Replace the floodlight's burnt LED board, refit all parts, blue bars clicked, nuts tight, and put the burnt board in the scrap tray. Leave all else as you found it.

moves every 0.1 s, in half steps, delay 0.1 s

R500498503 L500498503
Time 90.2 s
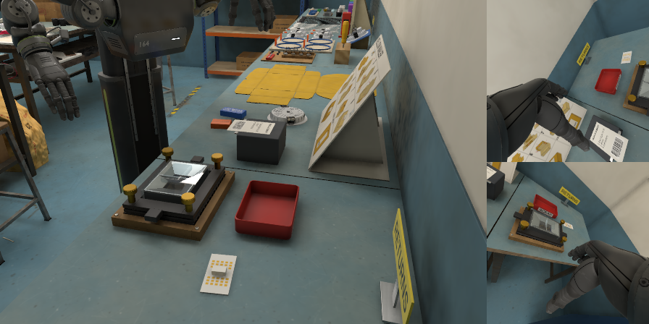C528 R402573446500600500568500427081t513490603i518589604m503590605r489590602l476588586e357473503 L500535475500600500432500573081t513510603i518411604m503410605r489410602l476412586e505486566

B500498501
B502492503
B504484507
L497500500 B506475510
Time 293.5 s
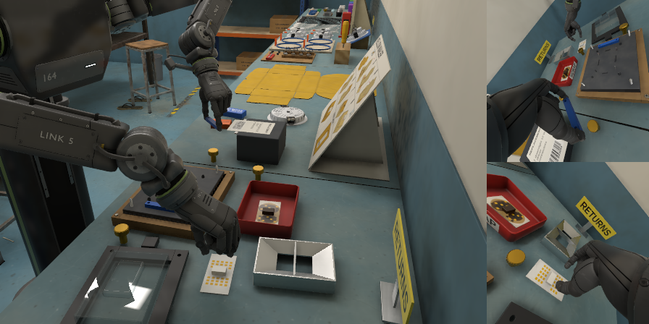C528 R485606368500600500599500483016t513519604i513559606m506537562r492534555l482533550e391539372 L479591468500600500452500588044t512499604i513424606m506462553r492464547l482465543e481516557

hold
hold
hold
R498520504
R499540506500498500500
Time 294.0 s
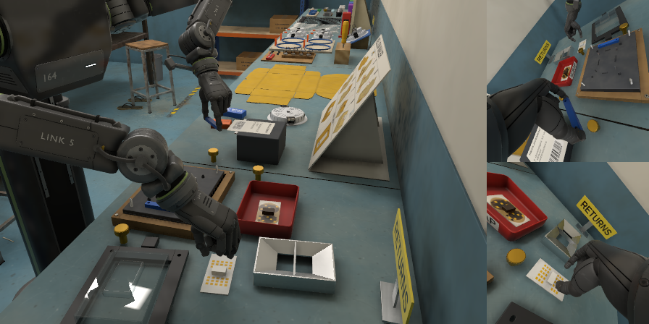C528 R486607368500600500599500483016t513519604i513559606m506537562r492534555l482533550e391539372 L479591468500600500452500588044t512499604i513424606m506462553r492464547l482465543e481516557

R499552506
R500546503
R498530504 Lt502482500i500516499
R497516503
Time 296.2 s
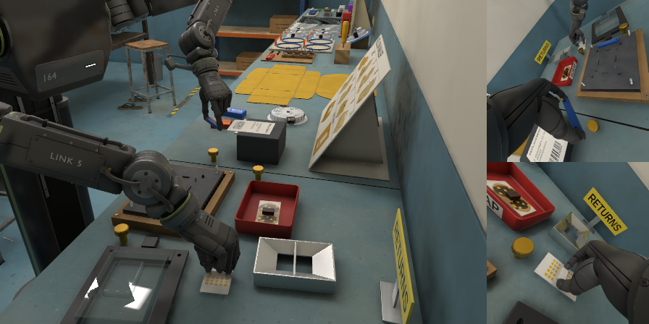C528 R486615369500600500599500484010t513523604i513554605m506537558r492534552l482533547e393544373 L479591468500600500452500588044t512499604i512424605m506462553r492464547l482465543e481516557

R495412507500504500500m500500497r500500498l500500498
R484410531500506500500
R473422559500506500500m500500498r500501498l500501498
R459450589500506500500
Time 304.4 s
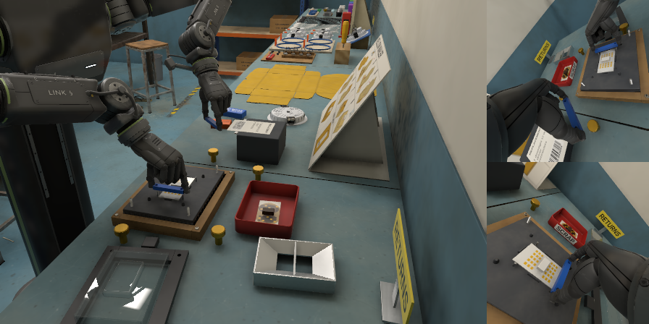C528 R459604416500600500596500472044t513501605i513578607m506537553r492535548l482534544e386538370 L479591468500600500452500588044t513499604i512424605m506462553r492464547l482465543e481516557

hold
hold
R498502501
R498506501
R498508501e504502502
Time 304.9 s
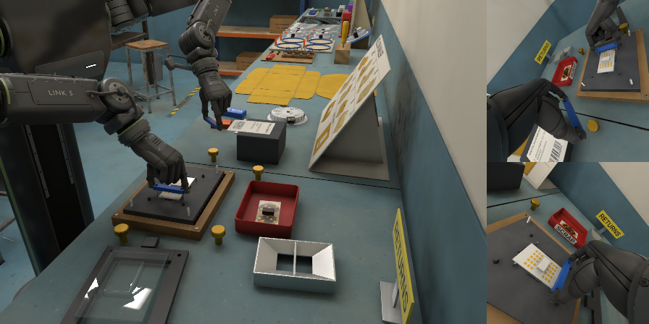C528 R459605416500600500596500472044t513501605i513578607m506537553r492535548l482534544e387538370 L479591468500600500452500588044t513499604i512424605m506462553r492464547l482465543e481516557

R498510501e503500500
R498510501e503500500 Lt500483500
R498510501
R498508501
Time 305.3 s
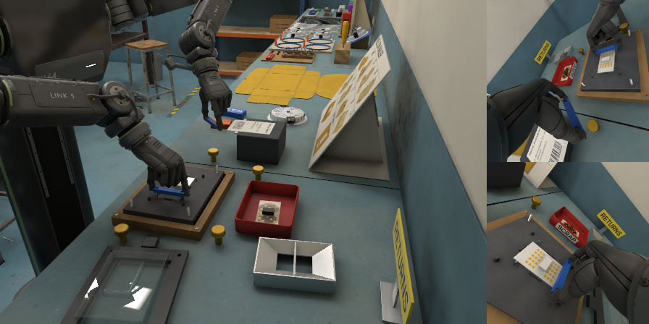C528 R459606416500600500596500472044t513501605i513578607m506537553r492535548l482534544e387538370 L479591468500600500452500588044t513499604i512424605m506462553r492464547l482465543e481516557

hold
R497502500
hold
hold
R498498501t500505500i500497500
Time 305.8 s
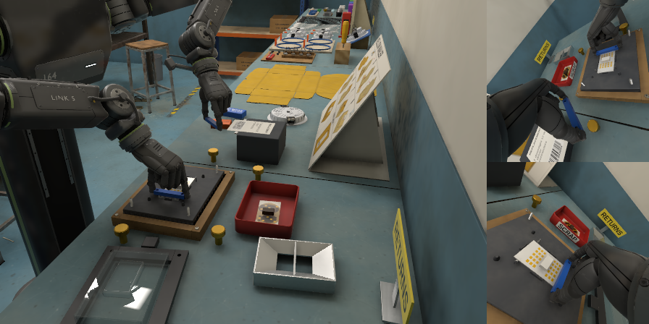C528 R459608416500600500596500472044t513501605i513578607m506537553r492535548l482534544e387539370 L479591468500600500452500588044t513499604i512424605m506462553r492464547l482465543e481516557

R498496501t499500500i500501500
R498494501t500499500
R498492501t500499501i500502500 Lt499483500i502517500
R497488500t500498501i500502500
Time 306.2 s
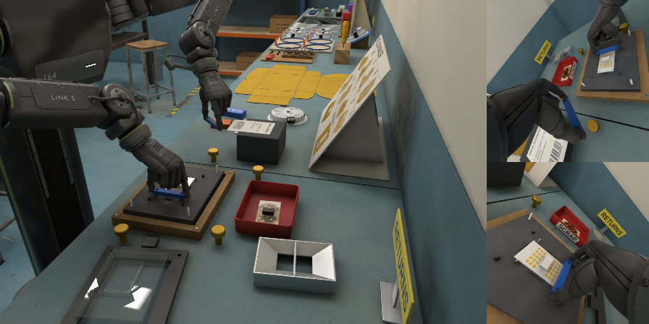C528 R459607416500600500596500472046t512499605i513579607m506537553r492535548l482534544e387539370 L479591468500600500452500588044t513499604i512424605m506462553r492464547l482465543e481516557

R497486500t500498500i500502499
R497488500t500496499i500503499m500500501r500500501l500500501
Rt500494499i500505499m500499505r500499502l500499502
Ri500505499m500500505r500499505l500499504
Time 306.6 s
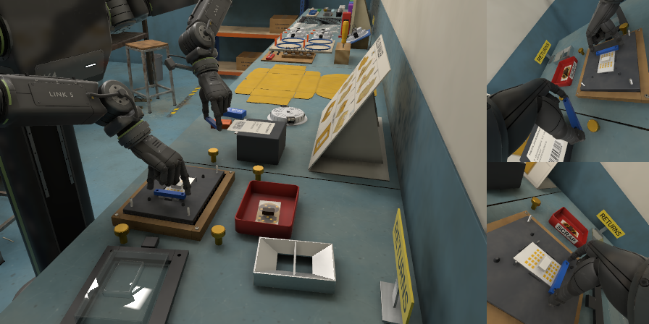C528 R459605416500600500596500472050t513497605i513581606m506537553r492535548l482534544e387538370 L479591468500600500452500588044t511499604i513424606m506462553r492464547l482465543e481516557

Rt500496499i500504499m500500505 Lt502483500
Ri500503499m500500505
Rr500500502l501500501
Rr500500502l501500501
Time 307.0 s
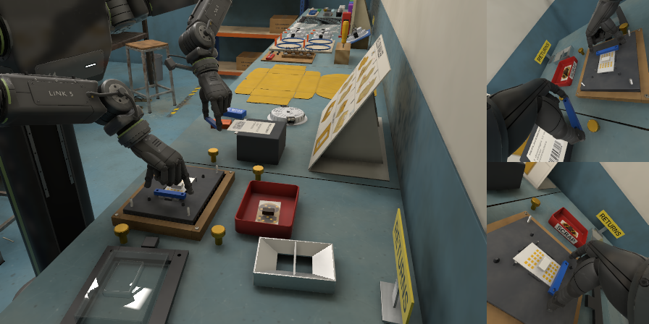C528 R459605416500600500596500472058t513491604i513587605m506537560r492534553l482533548e387538370 L479591468500600500452500588044t512499604i513424606m506462553r492464547l482465543e481516557

Rl500500502
hold
Rr500500501
R498498501t500508501i500494501
R498496501t500514501i500489501
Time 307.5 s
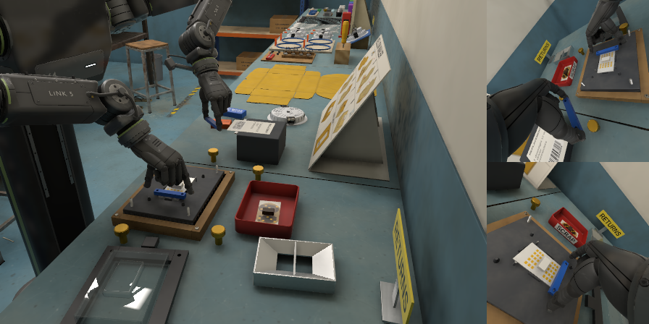C528 R459605416500600500596500472058t513491604i513587605m506537562r492533555l482532550e387538370 L479591468500600500452500588044t512499604i513424606m506462553r492464547l482465543e481516557

Rt500513500i500488500 Lt503483500i500517500
R500496500t500510500
R499496498t500510500i500493499
Rt500506500i500490500
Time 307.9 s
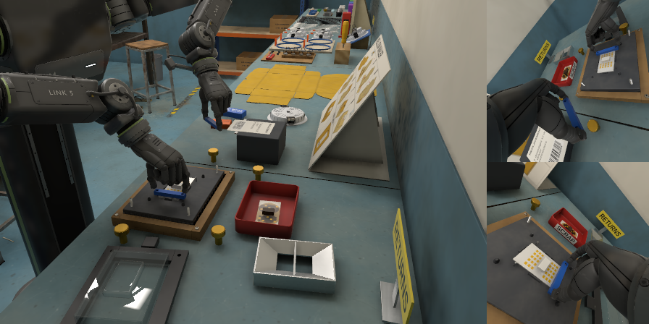C528 R459605416500600500596500472036t513506605i513573605m506537562r492533555l482532550e387538370 L479591468500600500452500588044t514499604i512424606m506462553r492464547l482465543e481516557

R497498500t500505500i500494500
Rt500503500i500495500 Lt500482500
R498500501i500497500
Rt500503500
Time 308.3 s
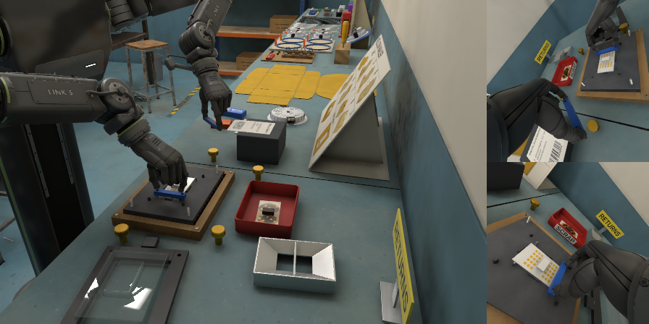C528 R459605416500600500596500472025t513513605i513565605m506537562r492533555l482532550e387538370 L479591468500600500452500588044t514499604i512424606m506462553r492464547l482465543e481516557

R498500501t501511498i501488498r500500499
Rt500501500i500499500r499500500
R498502501t500499500i500502500 Lt499483500
hold
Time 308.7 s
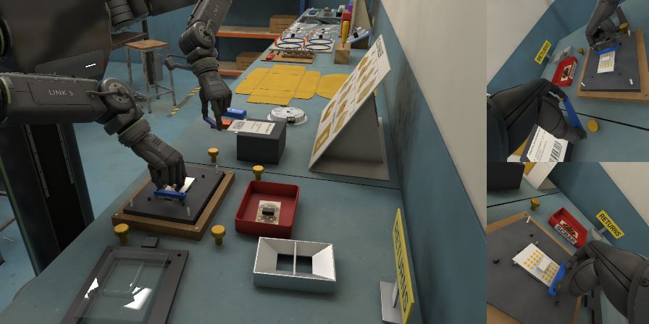C528 R459605416500600500596500472019t513517604i513560605m506537562r491533555l482532550e387538370 L479591468500600500452500588044t514499604i512424606m506462553r492464547l482465543e481516557

R498502501
R497502500r501500500
R497504500
R497504500
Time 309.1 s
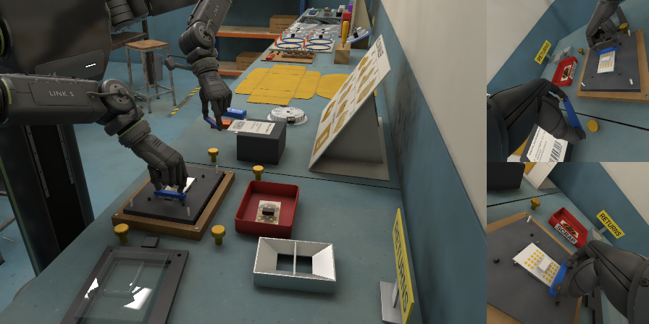C528 R459605416500600500596500472021t513516604i513563605m506537562r492533555l482532550e387538370 L479591468500600500452500588044t513499604i512424606m506462553r492464547l482465543e481516557

R498506501
R498510501
R498512501
R497516500
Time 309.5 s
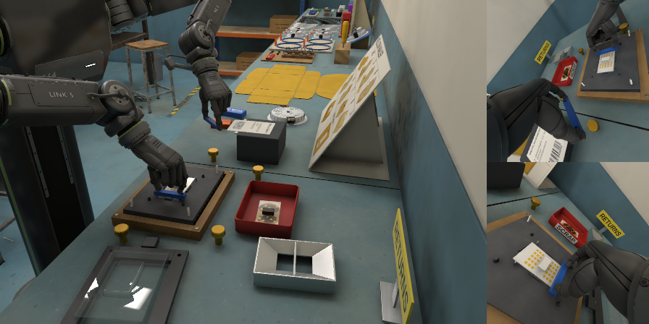C528 R459606416500600500596500472022t512515604i513562605m506537562r492534555l482533550e387538370 L479591468500600500452500588044t513499604i512424606m506462553r492464547l482465543e481516557

R497518500i500501501
R497520500t501501500
R497522500i499502501
hold
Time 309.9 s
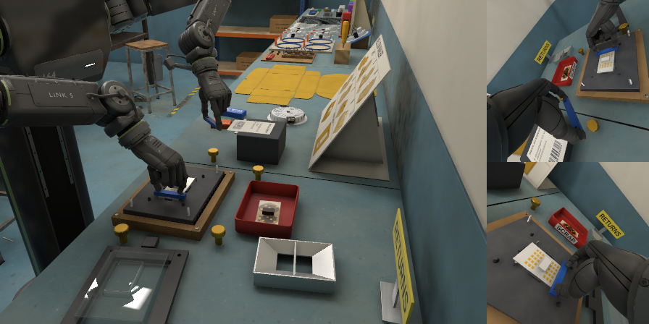C528 R459606416500600499596500472022t512515604i513562605m506537562r492534555l482533550e387539370 L479591469500600500452500588044t513499604i512424606m506462553r492464547l482465543e481516557

hold
Ri500503501
R496520498501500502500t502502501
Rt503502501i500503501
hold
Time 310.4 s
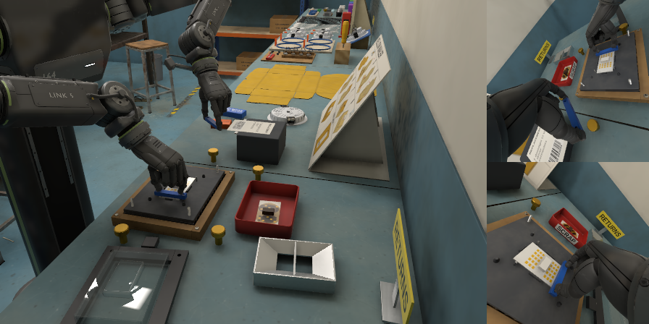C528 R459606416501600500596499472021t512515605i513562605m506537562r492534555l482533550e387539370 L479591469500600500452500588044t513499604i512424606m506462553r492464547l482465543e481516557

R496516498t503499501i500506501
R496490498t503492500i500513500
R501460494t503484500i500521499e499470498
R525440477t503476498i500526497
R549432456500498500500t499481498i500514498
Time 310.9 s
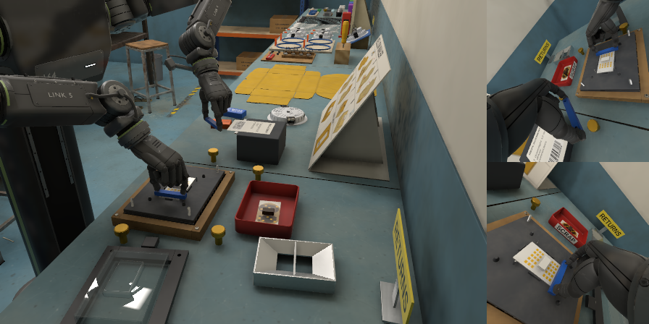C528 R459605416500600500596500472034t514509605i513574606m506537562r492534555l482533550e386538370 L479591468500600500452500588044t513499604i512424606m506462553r492464547l482465543e481516557

R572452437500496500500t498491499i500504500
R589474423 L496500495
R597492417499494498500t499501501i500497501e533492514 L487508469e516518466
R602498413499494498500e542496519 L474514441500498500500e526526434
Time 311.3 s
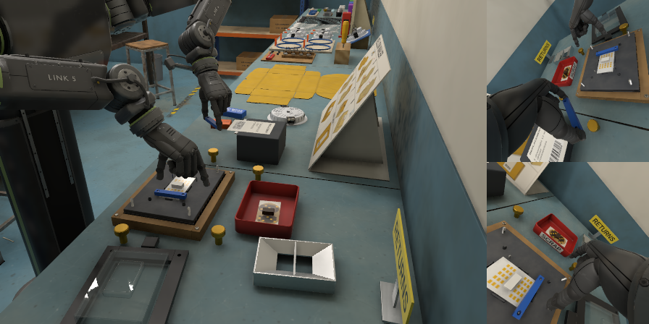C528 R469596407499600500596501473057t513492604i513587604m506537562r492534555l482533550e387532370 L479590468500600500452500588044t513499604i512424606m506462553r492464547l482465543e481516557

R602498413499494498500e549502524 L465518427500486500500
R600498411499494498500e553508529 L465518427500470500500
R598498411e561514535 L468516433500458500500
R599500412499496496500e570522543 L467516436497452500500
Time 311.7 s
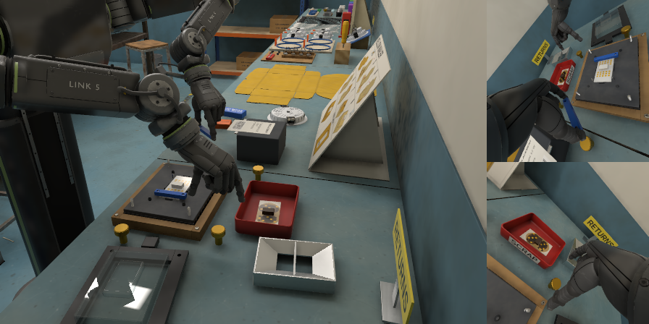C528 R487596392499600500597501477055t513493604i513585605m506537562r492534555l482533550e395532374 L475593458500600501446499584044t513499604i512424606m506462553r492464547l482465543e485520544

R600502414497496497500 L469514438497452500500e501512379
R596508418497494497500 L469514438499452498500e493508376
R572532437499494498500 L470514436500452500500e481494370
R545554460 L469516438500450500500e469482369
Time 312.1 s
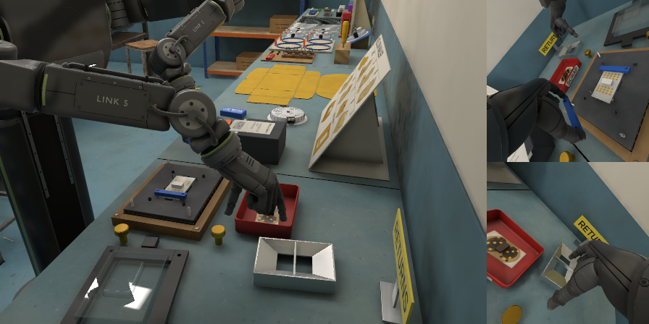C528 R505596376499600500598501480055t513493604i513585605m506537562r492534555l482533550e411538385 L469596446500600500423500563044t513499604i512424606m506462553r492464547l482465543e486522519

R519556482499498498500 L470518439500450500500e456474370
R505538493 L471522443499452498500e447476375
R499518498 L478532458499458498500e451486398
R497506503 L487540475499466498500e464506426
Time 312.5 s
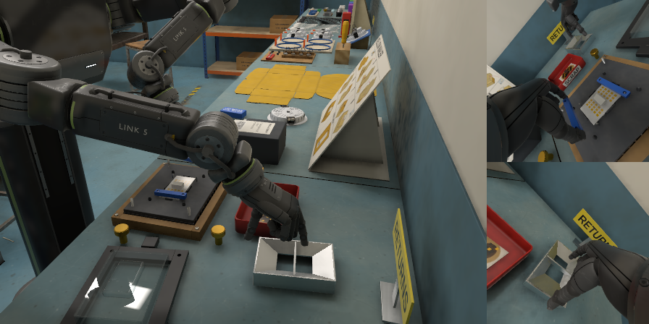C528 R510604372500600501598501482055t513493604i513585605m506537562r492534555l482533550e415544391 L465599437499600500409499542044t513499604i512424606m506462553r492464547l482465543e480518502

L494534490
L499522498500490500500
hold
hold
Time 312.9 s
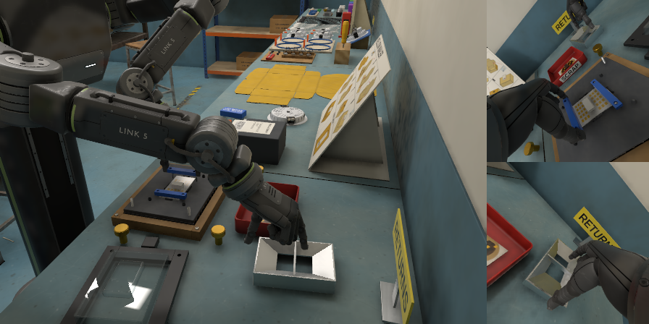C528 R510605372500600500598500482055t513493604i513585605m506537562r492534555l482533550e415545391 L464605433500600500404500528044t513499604i512424606m506462553r492464547l482465543e475519493

hold
hold
R497498503
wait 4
R497496505
L500498503
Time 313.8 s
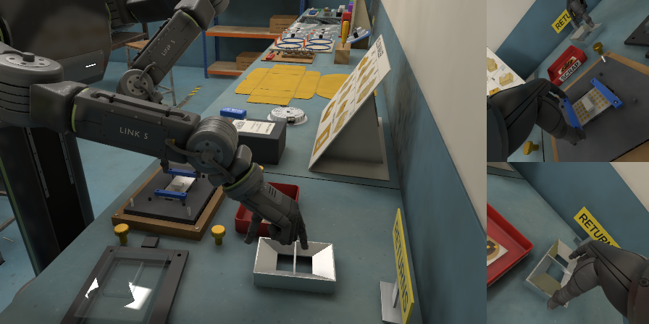C528 R510605372500600500598500482055t513493604i513585605m506537562r492534555l482533550e415545391 L464605433500600500404500527044t513499604i512424606m506462553r492464547l482465543e475520493

hold
R495498504
hold
hold
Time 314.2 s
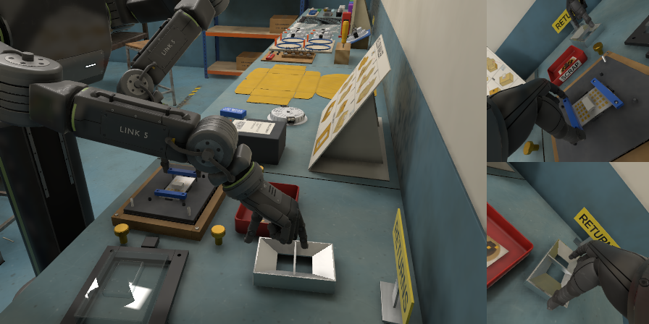C528 R510605372500600500598500482055t513493604i513585605m506537562r492534555l482533550e415545391 L464605433500600500404500527044t513499604i512424606m506462553r492464547l482465543e475520493

hold
L504500505
L506500508
L506504508
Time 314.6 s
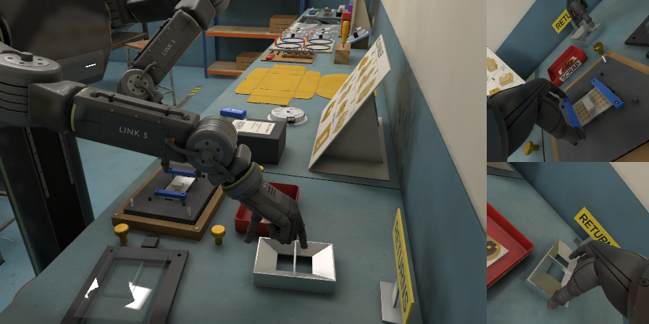C528 R510605372500600500598500482055t513493604i513585605m506537562r492534555l482533550e415545391 L464605434500600500404500527044t513499604i512424606m506462553r492464547l482465543e476520493

L502506506
L500510503
L498510501
L498510501
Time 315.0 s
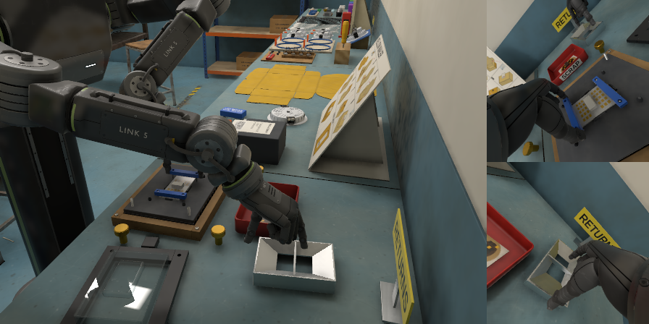C528 R510605372500600500598500482055t513493604i513585605m506537562r492534555l482533550e415545391 L465607434500600500404500527044t513499604i512424606m506462553r492464547l482465543e476520494

L498508501
L500508503
L500506503
hold
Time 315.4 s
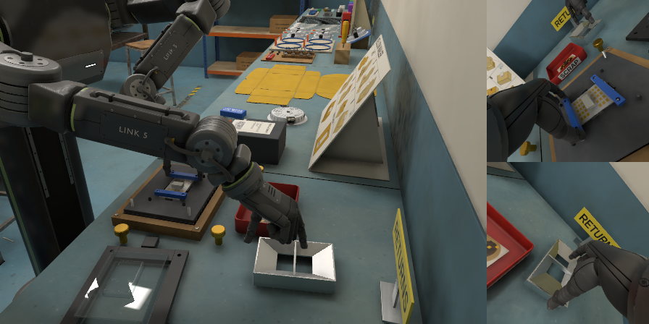C528 R510605372500600500598500482055t513493604i513585605m506537562r492534555l482533550e415545391 L465608434500600500404500527044t513499604i512424606m506462553r492464547l482465543e476522493

hold
hold
Lt500491500i501508500
L501498502t499500500i500501500
L500496500t500501500i500499500
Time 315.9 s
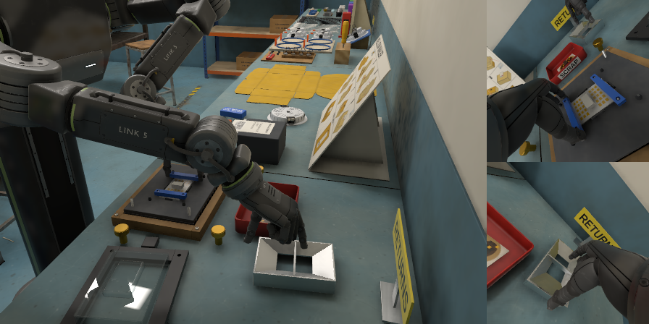C528 R509605372500600500598500482055t513493604i513585605m506537562r492534555l482533550e415545391 L465608434500600500404500527044t513500604i513424606m506462553r492464547l482465543e476522493

L498492501t500501500i499498500
L498484504500502500500t501501500i500498500
L498476507t500502500i500497500
L499480506t500507499i500492499m500501504r500501503l500500501
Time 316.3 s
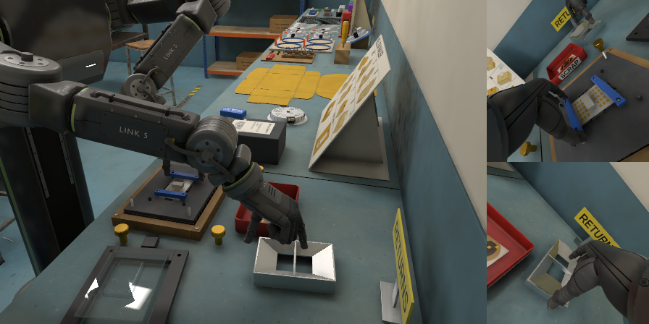C528 R510605372500600500598500482055t513493604i513585605m506537562r492534555l482533550e415545391 L465607434500600500404500528048t513503604i512422606m506462553r492464547l482465543e476521494

Li500491499m500500505l501502503
L500494503m500500505r500502506l501502504
Lt500502500m500500505r500501503l500501502
Lm500500504l500500501
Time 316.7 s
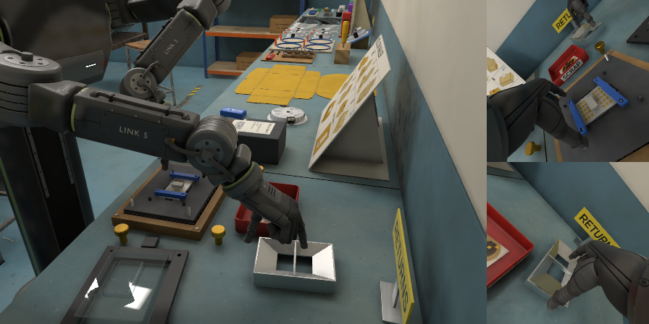C528 R510605372500600500598500482055t513493604i513585605m506537562r492534555l482533550e415545391 L465605435500600500404499528059t513509603i512413604m506463557r492466550l482467546e476520495

Lm500500504r500500502l500500501
Lr500501502l501501502
Lr500501502
Lr500500502
Ll500500501
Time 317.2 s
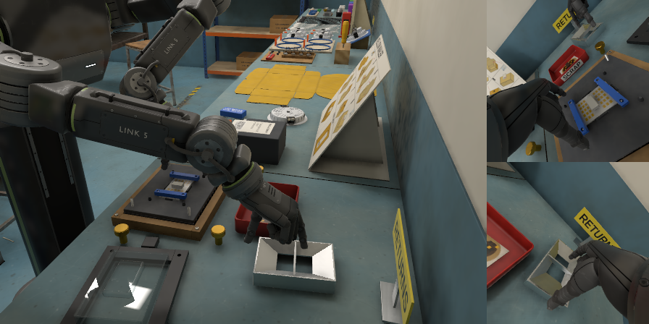C528 R510605372500600500598500482055t513493604i513585605m506537562r492534555l482533550e415545391 L465605435500600500404500528060t512510603i512412604m506463562r492467554l483468549e476519495

hold
hold
Ll500499501
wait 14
L498498501t500493501i500506501
Lt500487501i500512501
L498496501t500485501i500514501
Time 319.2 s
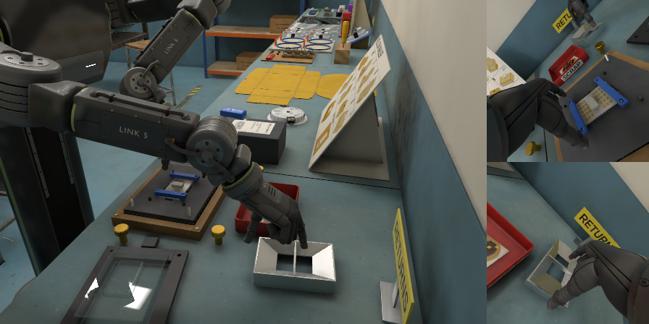C528 R510605372500600500598500482055t513493604i513585605m506537562r492534555l482533550e415545391 L465605435500600500404499528050t513503604i512419605m506463562r492466555l482467550e476519495

Lt500488500i500512500
Lt500488500i500512500
Lt500498500i500501500
Lt501485499i501512499m500500499r500500499l500500499
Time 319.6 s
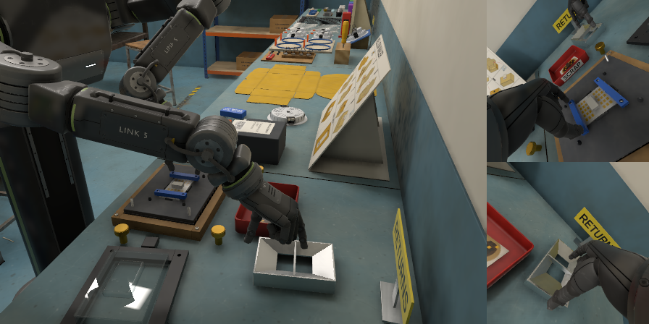C528 R510605372500600500598500482055t513493604i513585605m506537562r492534555l482533550e415545391 L465605435500600500404500528030t513490605i512432605m506463562r492466555l482467550e476519495

Lt500499500i500503500m499500500r499500500l500501500
Lt500497500i500504500l500501500
L498500501r500500501l500500501
Lt500499500l500499500
hold
L500502503
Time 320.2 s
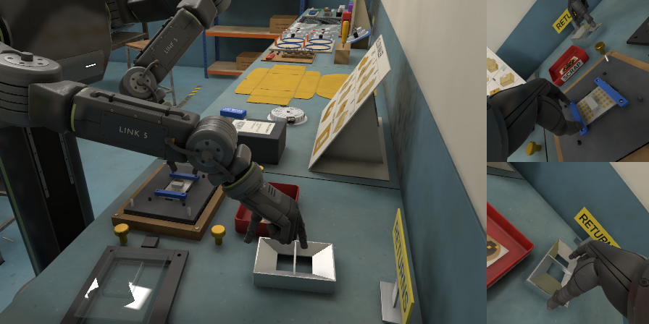C528 R510605372500600500598500482055t513493604i513585605m506537562r492534555l482533550e415545391 L465605435500600500404499528023t513485605i513437605m505463562r492466556l482467550e476519495

hold
L500502503
L498502501
L498504501
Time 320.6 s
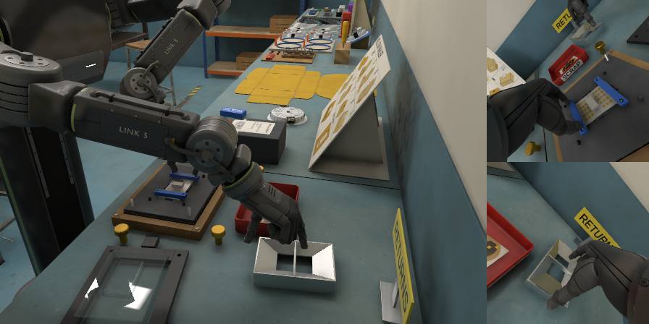C528 R510605372500600500598500482055t513493604i513585605m506537562r492534555l482533550e415545391 L465605435500600500404500528022t513484605i513437605m505463562r492466556l482467550e477520495

L498506501
L498508501
L498512501
L500514503
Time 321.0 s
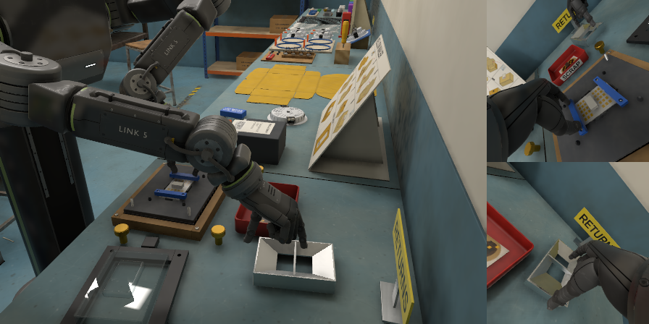C528 R509605372500600500598500482055t513493604i513585605m506537562r492534555l482533550e415545391 L465606434500600500404500528022t513484605i513437605m505463562r492466556l482467550e477520495

L500516503500500500500e498506494
L500518503
L500520503
L500520503
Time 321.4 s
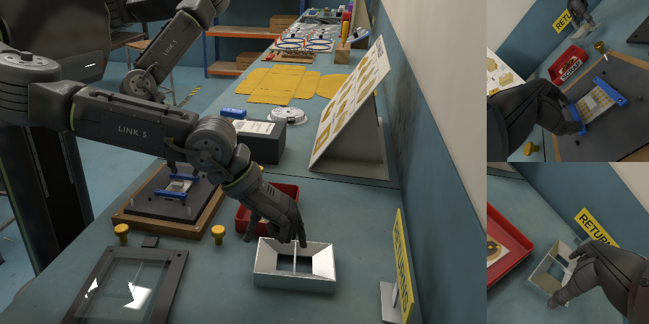C528 R509604373500600500598500482055t513493604i513585605m506537562r492534555l482533550e415545391 L465606434500600500404500528022t512485604i512437605m505463562r492466556l482467550e476520494

hold
hold
R500520500500498500500 L499494506500508500500i501500500
R500538500 L502468509500516500500
R500546500 L509452524500528500500
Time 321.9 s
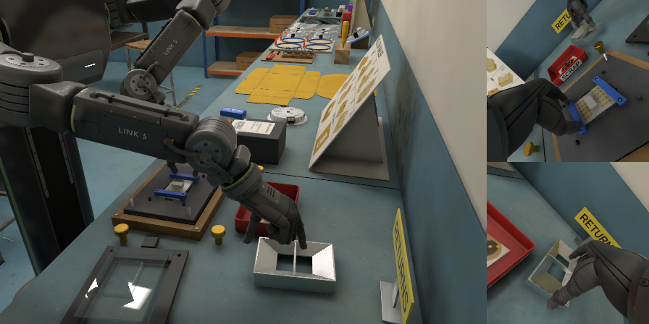C528 R509606372500600500598500482055t513493604i513585605m506537562r492534555l482533550e415545391 L465606435500600500405500530022t513484604i513437605m505463562r492466556l482467550e476520494

R496536501 L515444543500538500500
R494524505 L520456559500544500500e523454590
L525470568500546500500e522460601
R497506503 L528478571500546500500e523476611
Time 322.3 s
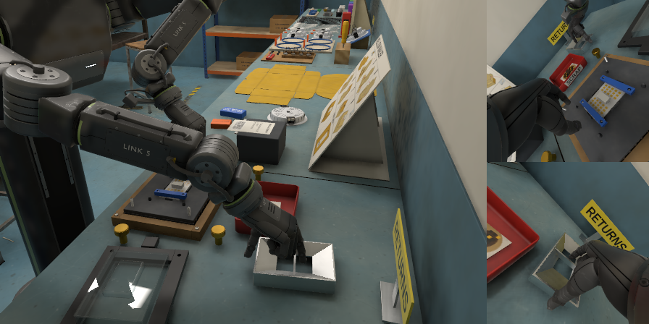C528 R510613372500600500598500483055t513493604i513585605m506537562r492534555l482533550e416550394 L468598441500600500413500550022t513484605i513437605m505463562r492466556l482467550e480513505

L529480569500546500500e527502629
L528480571500546500500e524524641
L529482572500546500500e516538648
L529482572500546500500e505542650
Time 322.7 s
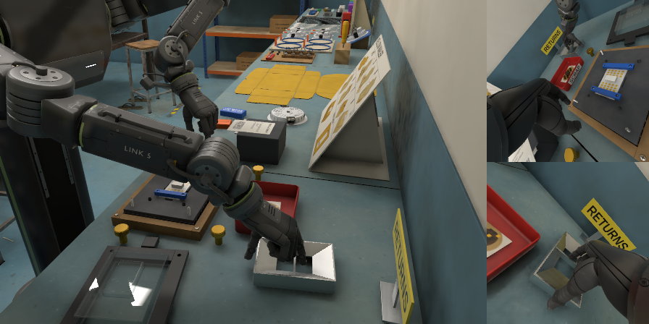C528 R510613372500600500598500483055t513493604i513585605m506537562r492534555l482533550e417551394 L473595453500600500430500571022t513484605i513437605m505463562r492466556l482467550e484511526

L529482569500544500500e493542639
L529482569500536500500e484542633
L527484566500526500500e477532613
L518488547
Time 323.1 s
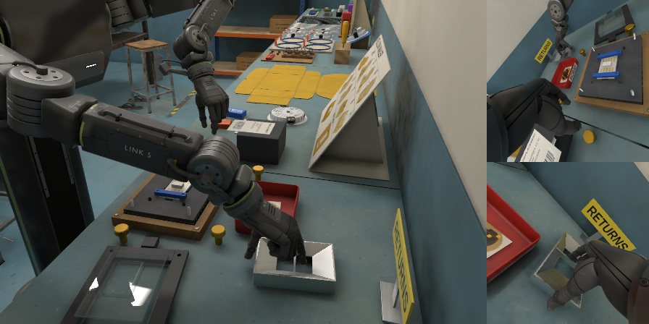C528 R510613372500600500598500483055t513493604i513585605m506537562r492534555l482533550e417551394 L479591466499600500450500586022t513484605i513437605m505463562r492466556l482467550e483519555

hold
hold
L500500500502500499500
hold
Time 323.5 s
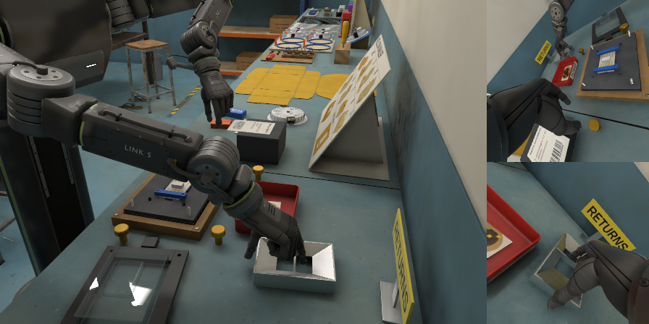C528 R510613372500600500598500483055t513493604i513585605m506537562r492534555l482533550e417551395 L480590469499600500452500588022t513484605i513437605m505463562r492466556l482467550e481520560

hold
R496498501t500505500i500494500
R496500501 L497498500
Rt500505500i500494500
R496500501t500504500i500494500
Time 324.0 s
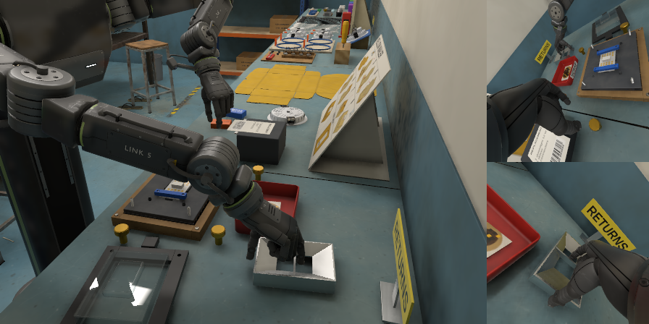C528 R510613372500600500598500483049t513497605i513580605m506537562r492534555l482533550e417551395 L480591469500600500452500588022t513484605i513437605m505463562r492466556l482467550e481520559

Rt500505500i500494500
Ri500494500
hold
Rt500510501i500490501m500500498r500501498l501501499
Rt501516501i501484500m500500497r500500497l501500498
Rt501517501l501500498
